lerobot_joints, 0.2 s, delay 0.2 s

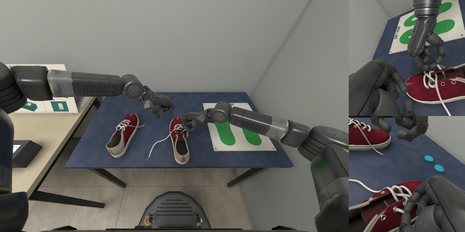R joints 68 45 -83 103 75 -42 27, 457 -62 77, -22 30 -93, 80 60 0, 0, tips 18 38 107, 19 51 109, 7 44 64, -10 42 58, -22 41 52. L joints 109 34 -118 100 105 -32 0, 483 47 164, -6 -4 -100, -51 86 -1, 4, tips 17 -33 107, 18 -61 108, 6 -44 74, -10 -40 66, -21 -39 59. Torso joints 275. Base. Head 0 46. Camera 101 0 602, 66 0 -76, 0 -100 0
{"right_j1.pos": 68.3, "right_j2.pos": 44.8, "right_j3.pos": -82.8, "right_j4.pos": 103.3, "right_j5.pos": 75.1, "right_j6.pos": -41.9, "right_j7.pos": 26.9, "right_grip.pos": 0, "right_thumb_x.pos": 17.6, "right_thumb_y.pos": 37.9, "right_thumb_z.pos": 107.2, "right_index_x.pos": 19.0, "right_index_y.pos": 51.3, "right_index_z.pos": 108.7, "right_middle_x.pos": 6.8, "right_middle_y.pos": 44.5, "right_middle_z.pos": 64.4, "right_ring_x.pos": -9.7, "right_ring_y.pos": 41.8, "right_ring_z.pos": 57.5, "right_little_x.pos": -21.7, "right_little_y.pos": 41.4, "right_little_z.pos": 52.2, "left_j1.pos": 109.1, "left_j2.pos": 34.0, "left_j3.pos": -118.4, "left_j4.pos": 100.4, "left_j5.pos": 105.0, "left_j6.pos": -31.7, "left_j7.pos": 0.0, "left_grip.pos": 5, "left_thumb_x.pos": 17.3, "left_thumb_y.pos": -33.0, "left_thumb_z.pos": 106.5, "left_index_x.pos": 18.1, "left_index_y.pos": -61.1, "left_index_z.pos": 107.5, "left_middle_x.pos": 6.2, "left_middle_y.pos": -43.8, "left_middle_z.pos": 73.7, "left_ring_x.pos": -9.9, "left_ring_y.pos": -40.1, "left_ring_z.pos": 65.8, "left_little_x.pos": -21.3, "left_little_y.pos": -39.1, "left_little_z.pos": 59.3, "t1.pos": 274.9, "forward.pos": 0.0, "left.pos": 0.0, "turn_left.pos": 0.0, "pan.pos": 0.0, "tilt.pos": 45.8}

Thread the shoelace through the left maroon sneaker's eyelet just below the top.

{"right_j1.pos": 68.2, "right_j2.pos": 44.7, "right_j3.pos": -82.8, "right_j4.pos": 103.2, "right_j5.pos": 75.1, "right_j6.pos": -41.9, "right_j7.pos": 26.8, "right_grip.pos": 0, "right_thumb_x.pos": 17.5, "right_thumb_y.pos": 42.6, "right_thumb_z.pos": 104.7, "right_index_x.pos": 20.1, "right_index_y.pos": 46.3, "right_index_z.pos": 105.6, "right_middle_x.pos": 6.8, "right_middle_y.pos": 44.5, "right_middle_z.pos": 64.3, "right_ring_x.pos": -9.9, "right_ring_y.pos": 41.7, "right_ring_z.pos": 57.6, "right_little_x.pos": -21.3, "right_little_y.pos": 41.3, "right_little_z.pos": 52.3, "left_j1.pos": 111.1, "left_j2.pos": 31.8, "left_j3.pos": -122.4, "left_j4.pos": 111.0, "left_j5.pos": 62.3, "left_j6.pos": -32.0, "left_j7.pos": 54.2, "left_grip.pos": 4, "left_thumb_x.pos": 17.3, "left_thumb_y.pos": -32.7, "left_thumb_z.pos": 106.0, "left_index_x.pos": 18.1, "left_index_y.pos": -60.3, "left_index_z.pos": 108.3, "left_middle_x.pos": 6.2, "left_middle_y.pos": -43.7, "left_middle_z.pos": 74.5, "left_ring_x.pos": -9.9, "left_ring_y.pos": -40.1, "left_ring_z.pos": 66.6, "left_little_x.pos": -21.2, "left_little_y.pos": -39.1, "left_little_z.pos": 60.0, "t1.pos": 275.5, "forward.pos": 0.0, "left.pos": 0.0, "turn_left.pos": 0.0, "pan.pos": 0.0, "tilt.pos": 45.8}
